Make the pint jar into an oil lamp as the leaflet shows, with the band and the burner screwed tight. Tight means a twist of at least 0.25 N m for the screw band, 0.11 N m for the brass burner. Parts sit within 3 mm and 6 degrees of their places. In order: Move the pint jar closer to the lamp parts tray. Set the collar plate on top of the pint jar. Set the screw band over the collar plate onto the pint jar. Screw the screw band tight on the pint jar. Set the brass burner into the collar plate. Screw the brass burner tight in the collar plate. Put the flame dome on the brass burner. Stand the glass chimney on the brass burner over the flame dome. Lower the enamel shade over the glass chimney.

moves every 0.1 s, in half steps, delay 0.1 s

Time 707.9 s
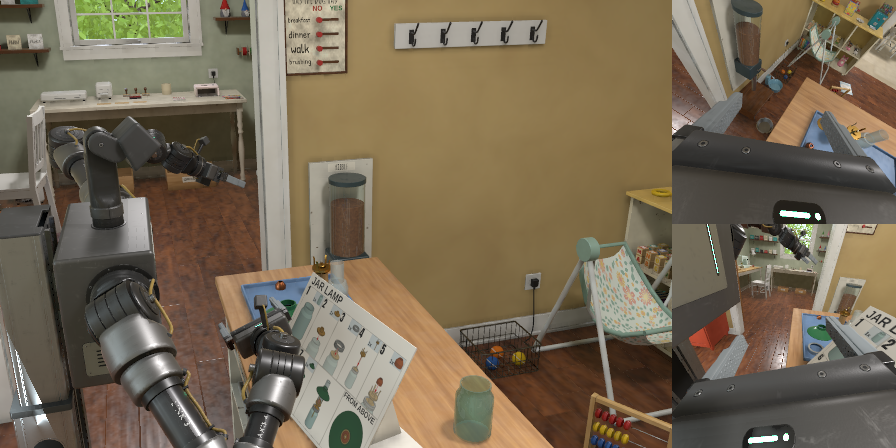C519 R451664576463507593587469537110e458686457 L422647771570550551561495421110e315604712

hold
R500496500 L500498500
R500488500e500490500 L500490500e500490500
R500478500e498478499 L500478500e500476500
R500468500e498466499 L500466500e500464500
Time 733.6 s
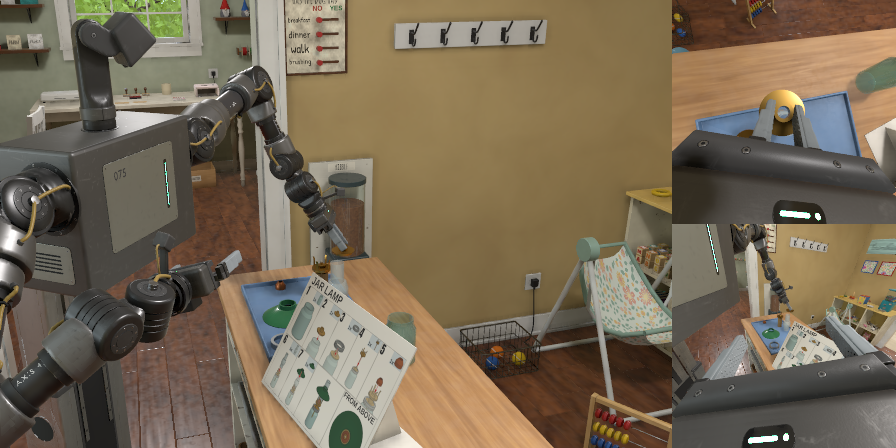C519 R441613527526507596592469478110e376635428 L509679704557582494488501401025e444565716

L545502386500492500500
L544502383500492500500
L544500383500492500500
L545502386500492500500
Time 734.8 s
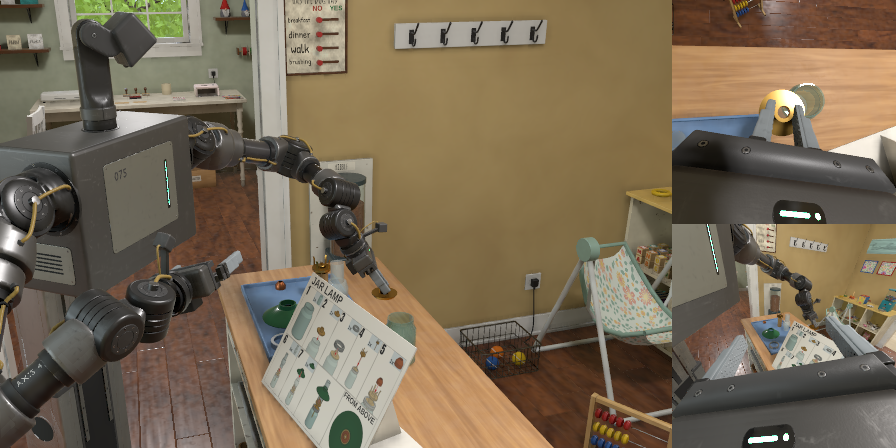C519 R442614527526507596592469478110e376635428 L533684643557582502502500400025e471610700

hold
hold
hold
L516500479e521506482
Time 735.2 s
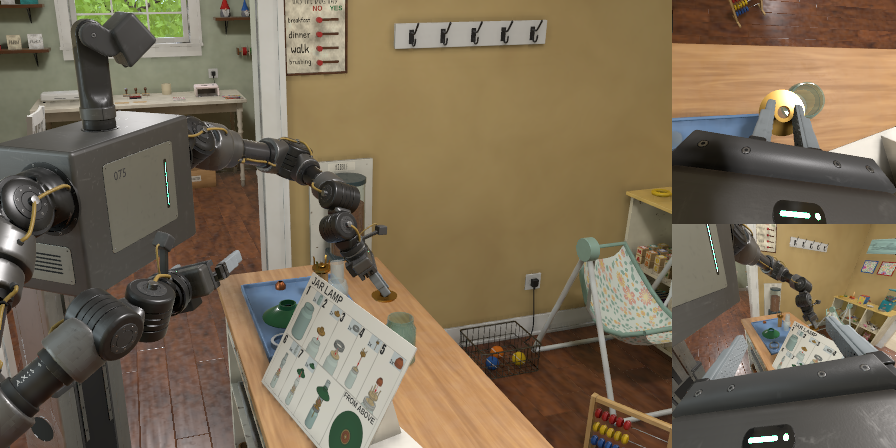C519 R441613527526507596592469478110e376635428 L533685643557582502502500400025e471610699

L532500461e535522461
L539504451e539530454
L534510458
L526514467
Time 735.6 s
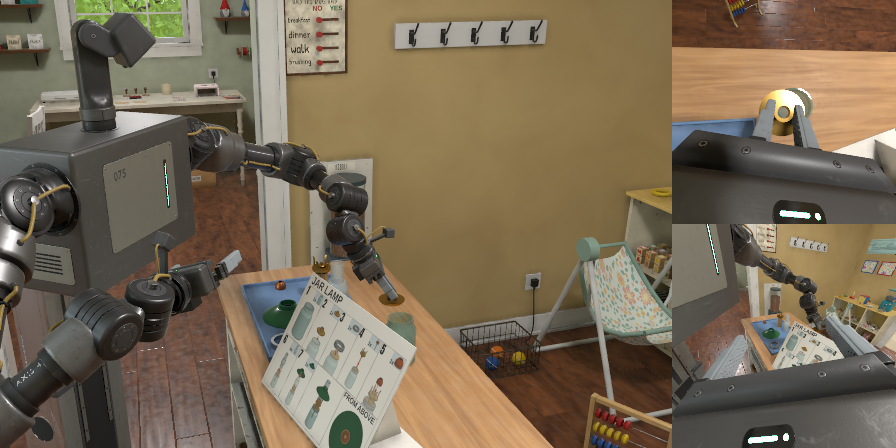C519 R441613527526507596592469478110e376635428 L538685636557582501502500400025e476614694

L516518479
L508522488
L502528497
L501526498
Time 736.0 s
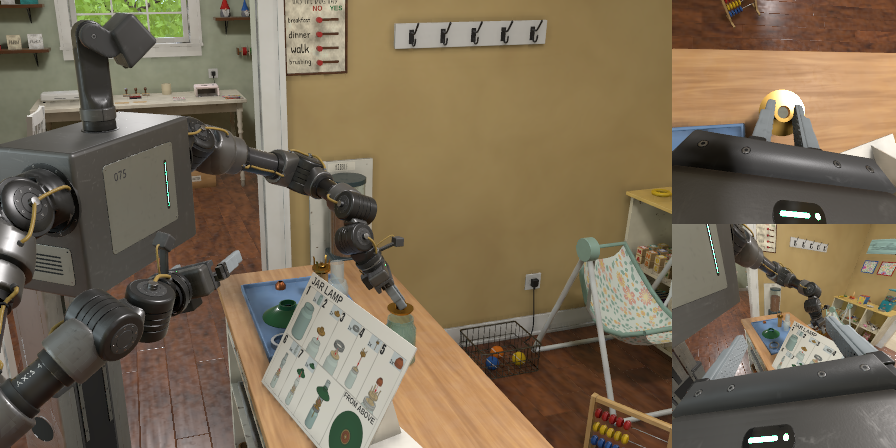C519 R441613527526507596592469478110e376635427 L542689631557582502502500400025e479618688

L500522500
L500516500
L500512500
L499508502
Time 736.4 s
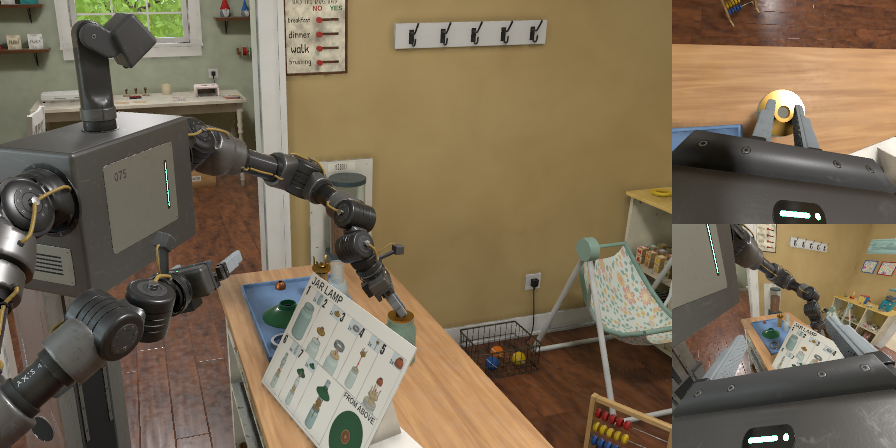C519 R441613527526507596592469478110e376635427 L543694631557582502502500400025e478620688

hold
hold
hold
L500500500500500500520
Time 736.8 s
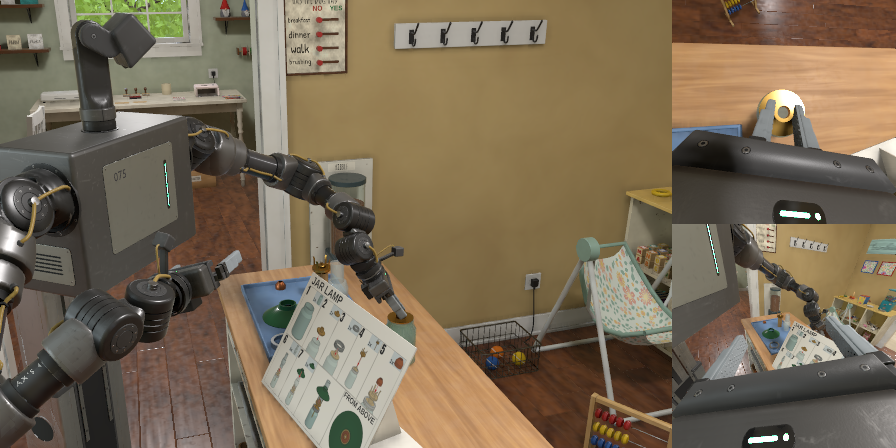C519 R441613527526507596592469478110e376635428 L543695631557582502502500400025e478620688

hold
hold
hold
hold
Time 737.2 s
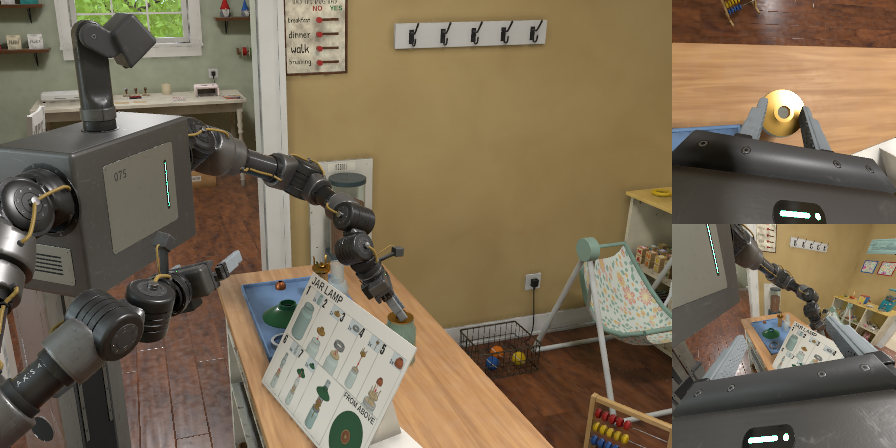C519 R441613527526507596592469478110e376635428 L543695631557582502502500400045e478620688

hold
L491470499
L478444500499498502540
L461434513497494505540
L446446529495490508540
L427472550490482515540
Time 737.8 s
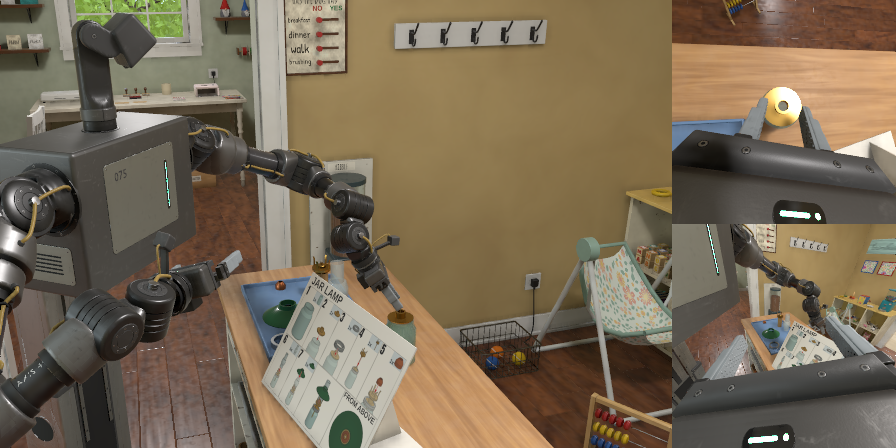C519 R441613527526507596592469478110e376635428 L538686632556583501504499400049e479616690

L411502568485476524500
L399526575484470528500
L394538572486468529500
L387544558486466529500
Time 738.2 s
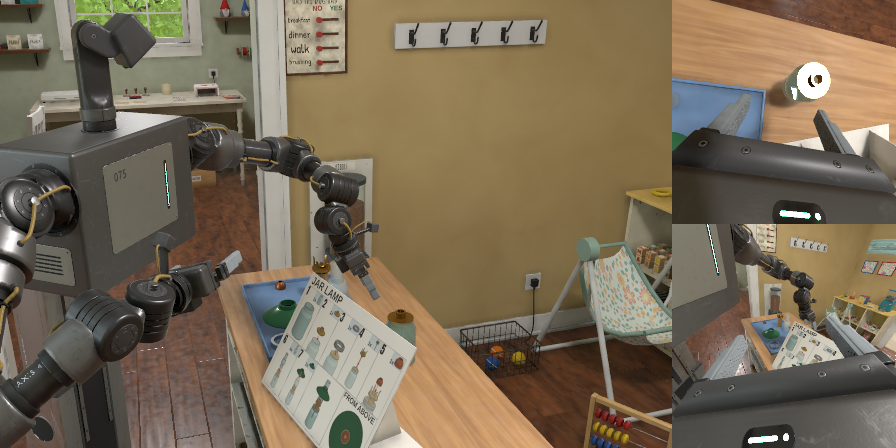C519 R441613527526507596592469478110e376635428 L524684642546589501517492402089e471608700

L382544543488466530500
L376544527489466531500
L374542511490466530500
L375544495492466528500
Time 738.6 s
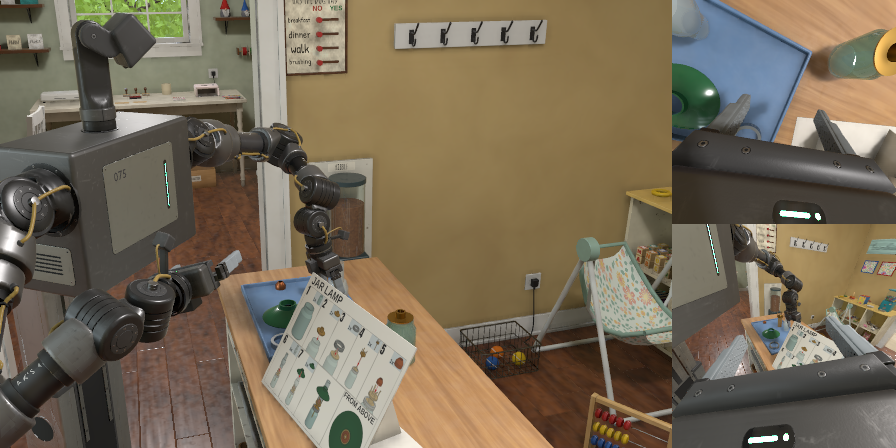C519 R441613527526507596592469478110e376635428 L500693653526596501543490410089e463602707

L378548486494468527500
L395554485496472524500
L420560487500478519500
L451562492500488512500
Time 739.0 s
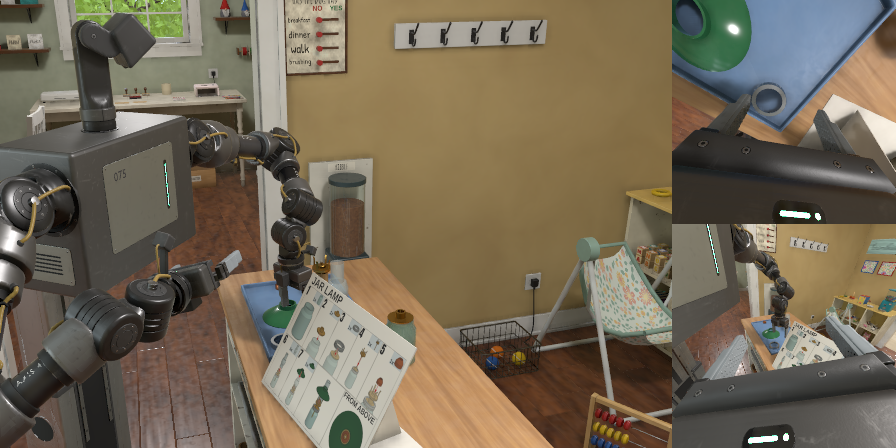C519 R441613527526507596592469478110e376635427 L474702652507600500564495423089e461607707

L476556496498494506500
L491534499
L498512499500500500500
hold
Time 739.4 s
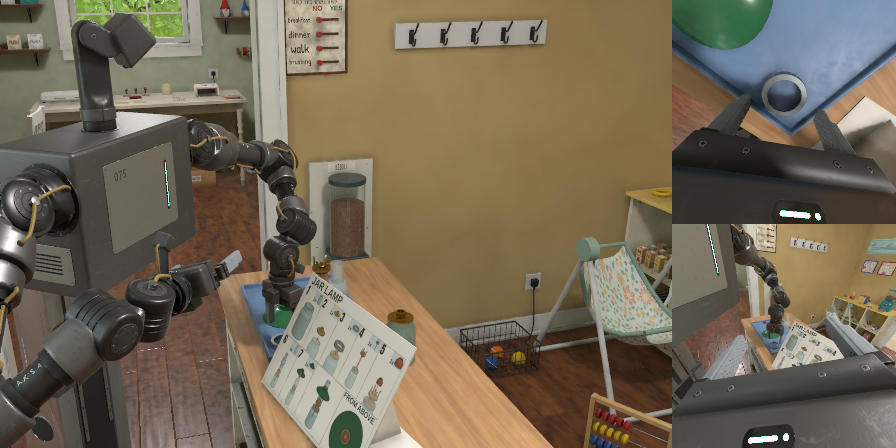C519 R441613527526507596592469478110e376635427 L465715651499600500571500430089e460614705

hold
L502516501
L501532503e502514489
L501538503
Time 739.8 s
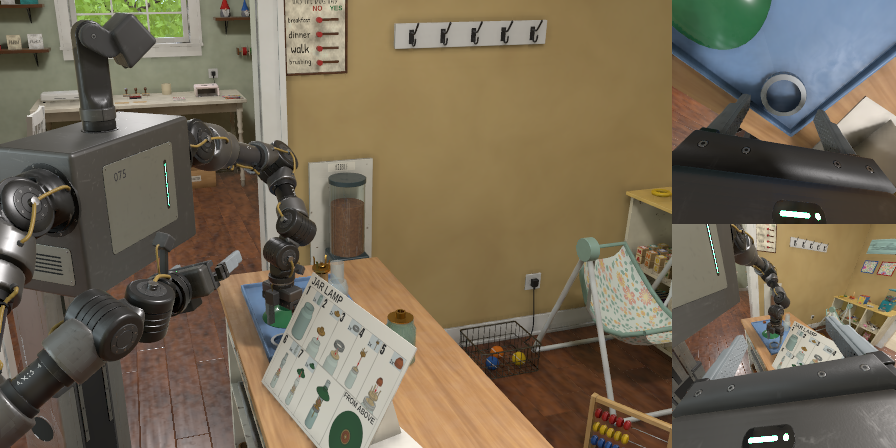C519 R441613527526507596592469478110e376635427 L465716650500600500571500429089e460615705

L502536501501500498500
L500534500
L500530500
L500518500
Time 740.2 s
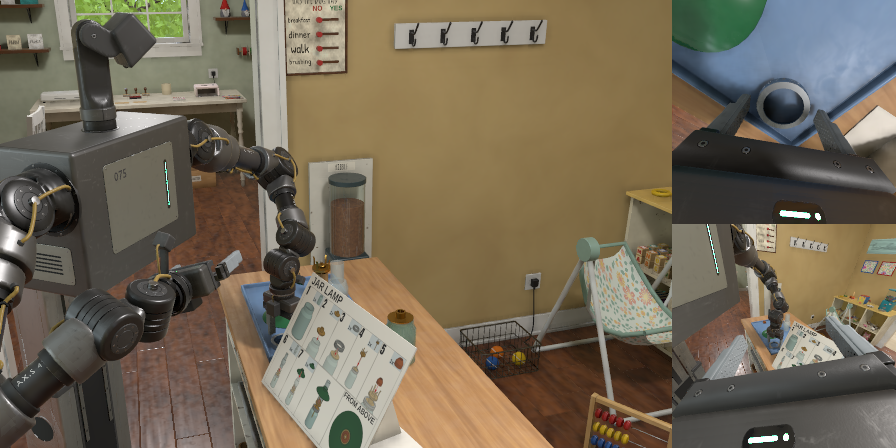C519 R441613527526507596592469478110e376635428 L465723651500600500571500429089e459619703

hold
hold
L500498500500500500460
L498500499500500500460
L500500500500500500460
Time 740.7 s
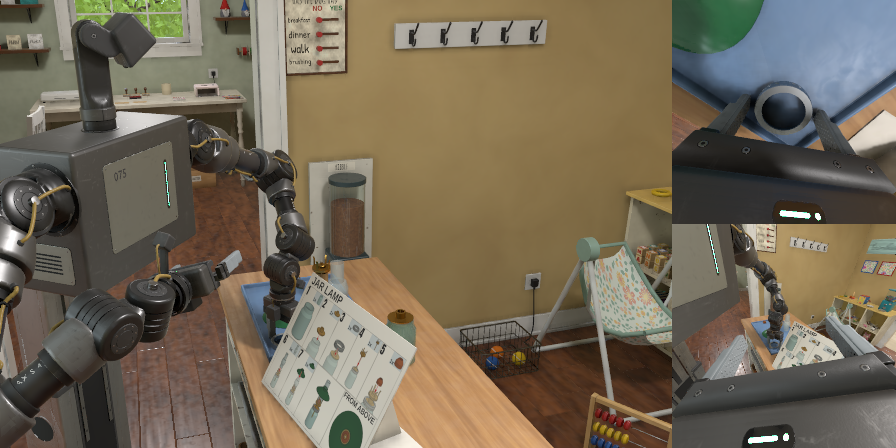C519 R441613527526507596592469478110e376635428 L465726651500600501571500429089e459620703

L500500500500500500460
L500498500500500500460
L500500500500500500490
L500500500500500500490
L500500500500500500490
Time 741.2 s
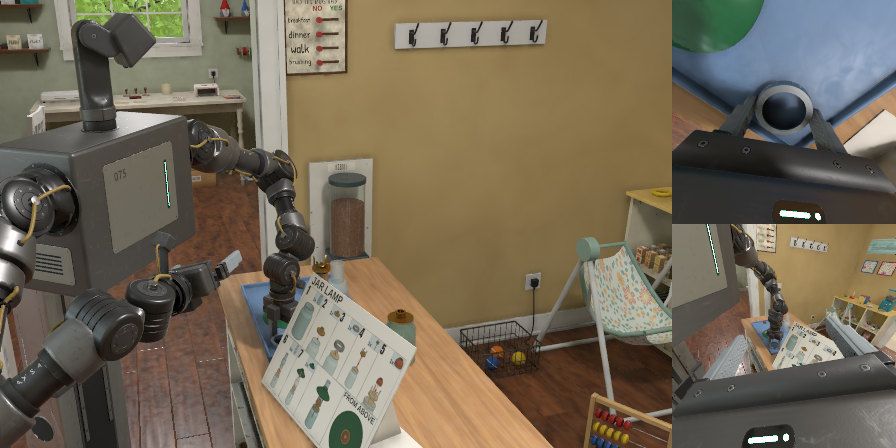C519 R441613527526507596592469478110e376635428 L465726651500600501571500429073e459620703

hold
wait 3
L500470500
L506442499500496500500
L521428497500484500500
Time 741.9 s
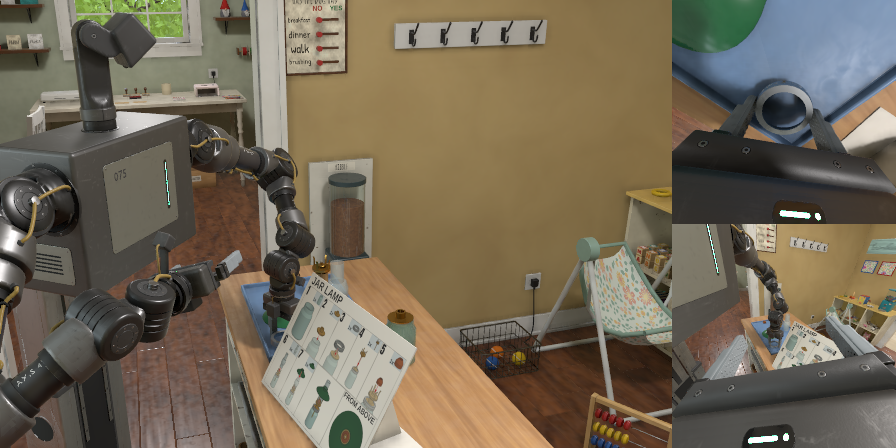C519 R441613527526507596592469478110e376635428 L466722651500600500571500430073e459619703

L537428495500468500500
L563434491502448501500
L586442489501430503500
L604454486501414503500
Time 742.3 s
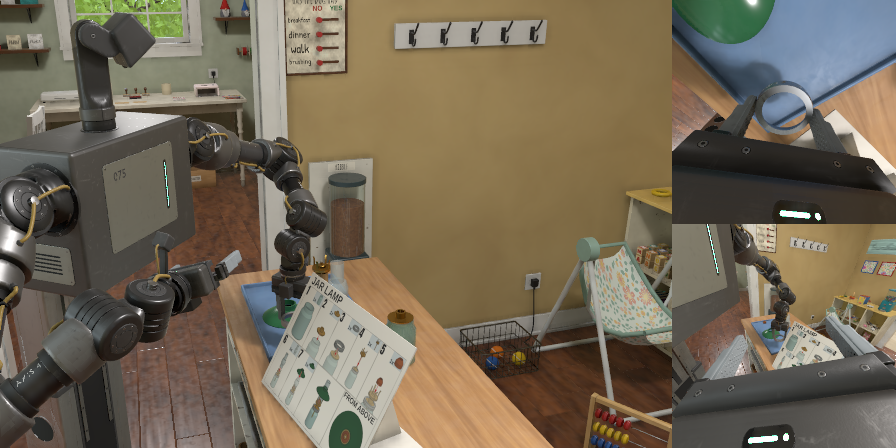C519 R441613527526507596592469478110e376635428 L475708649500600500588500452073e463612704

L612460484500406500500e547494468
L617462480500402500500e559482460
L616460479502404501500e567470455
L613458476502402501500e570460450
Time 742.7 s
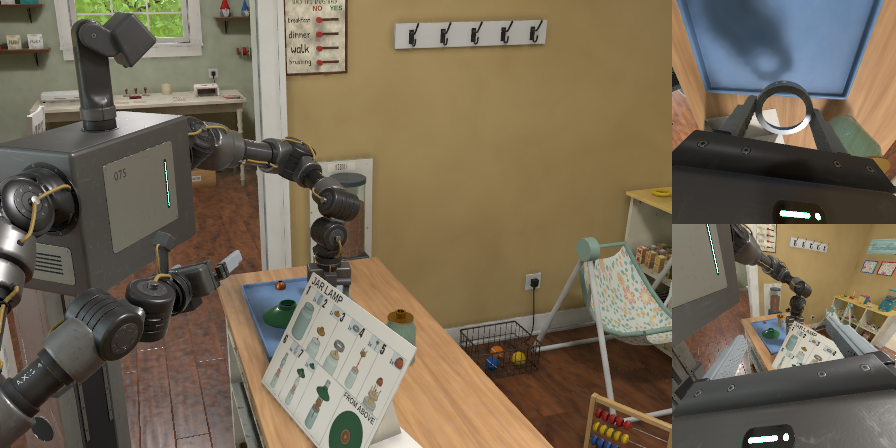C519 R441613527526507596592469478110e376635428 L499699646499600500598501518073e473610698

L612454474501400498500e571450446
L609450471501402498500e568442442
L607446467500402500500e563440439
L597444460500404500500e561444432
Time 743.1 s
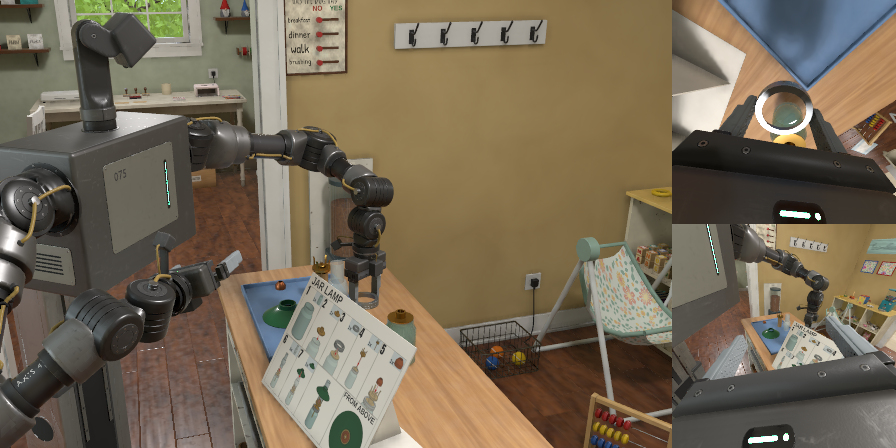C519 R441613527526507596592469478110e376635428 L522690641499600500563501578073e487600687

L584448459500412500500e552450434
L565470461501428498500e542466439
L548496469501446498500
L529522481500466500500
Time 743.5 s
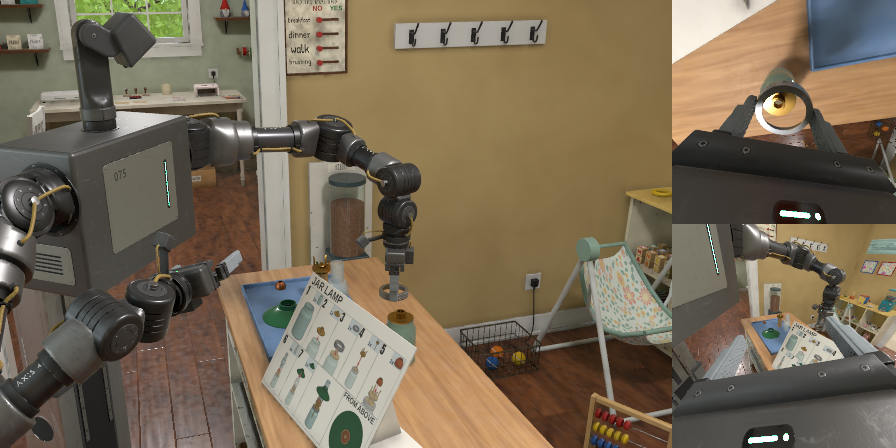C519 R441613527526507596592469478110e376635428 L537681633499600499514501599073e498590674

L513538494500484500500
L506528499
hold
L498500499
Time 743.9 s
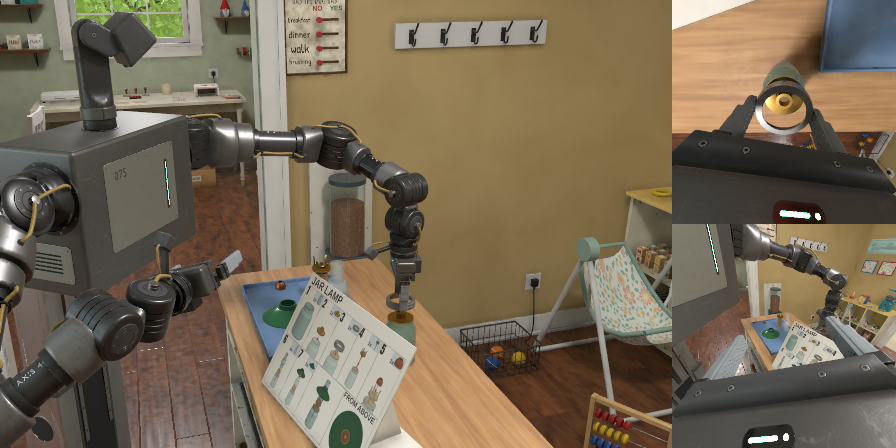C519 R442613527526507596592469478110e376635428 L541687631499600500497500600073e500593668

L497500501500500500500
hold
L502506501501500503500
L504516500499500509500
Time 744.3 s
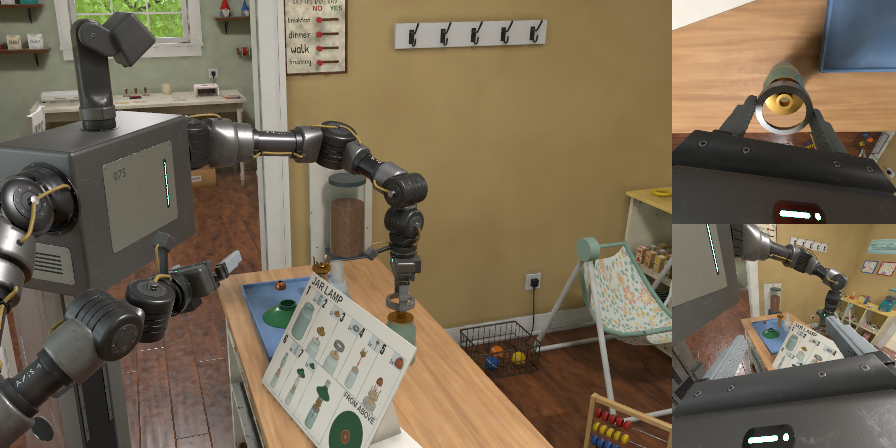C519 R441613527526507596592469478110e376635428 L541687631499600500497500600073e500594668

L507526500499500516500
L507534500500500519500
L503532499501500517500
L500522500500500514500
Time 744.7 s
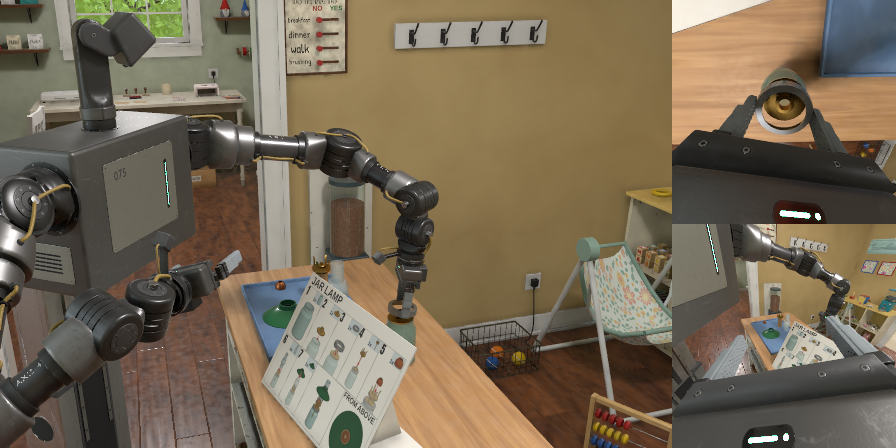C519 R441613527526507596592469478110e376635428 L542692631489599499497501600073e503597660

L500512500
L498506499501500503500
L496504500
L493502500
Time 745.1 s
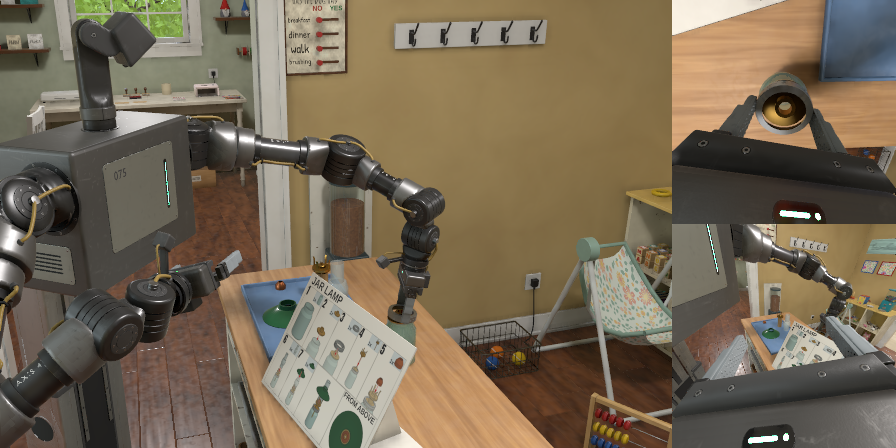C519 R441613527526507596592469478110e376635428 L542695631482598499497500600073e505599654

L493502500
hold
L494502501500500496500
L497506501500500488500
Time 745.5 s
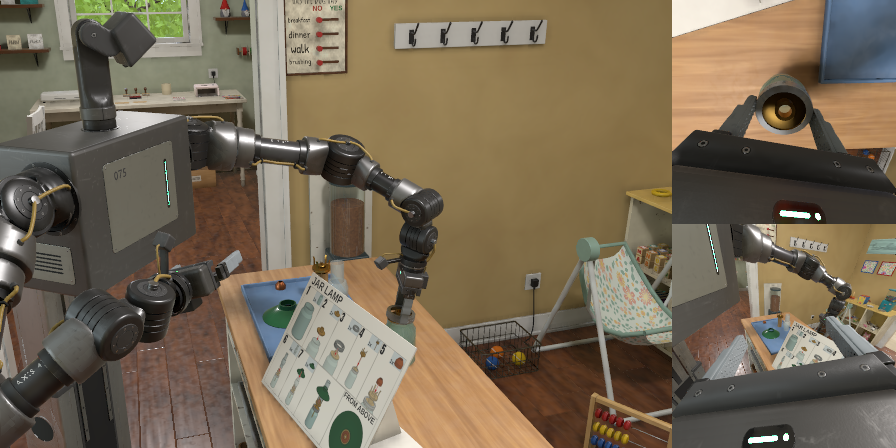C519 R441613527526507596592469478110e376635428 L541696631483599499497500600073e505600655

L497508501500500486500
L497508501499500483500
L499506502499500483500
L500506500500500486500
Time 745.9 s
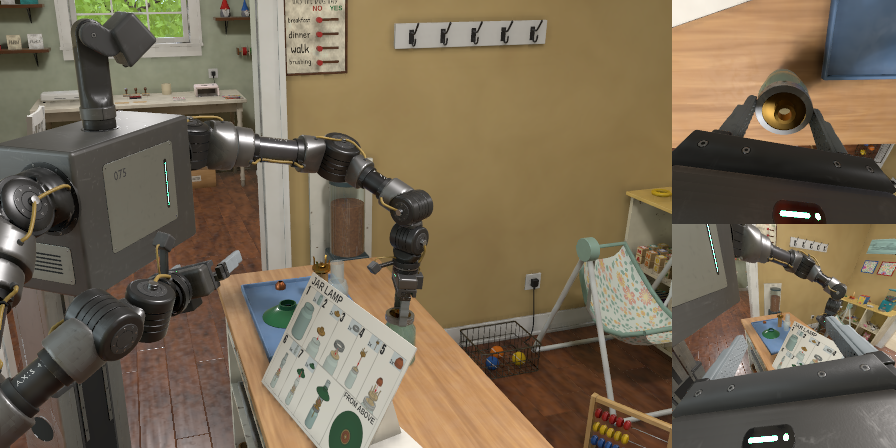C519 R441613527526507596592469478110e376635428 L541698631494600500497500600073e502600662

L501504498
L498502499499500497500
L500502500
hold
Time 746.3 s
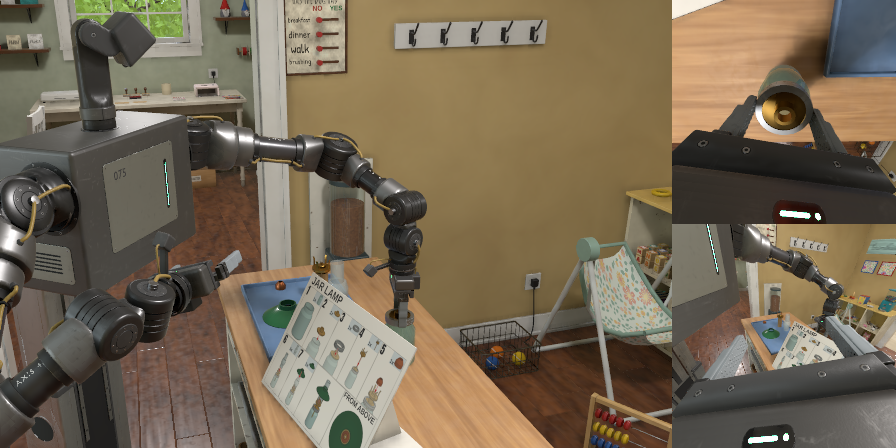C519 R441613527526507596592469478110e376635428 L541698631499600500497500600073e500600666

hold
L498506499498532499500
L498510499498564499500e506490494
L500512500500592500500
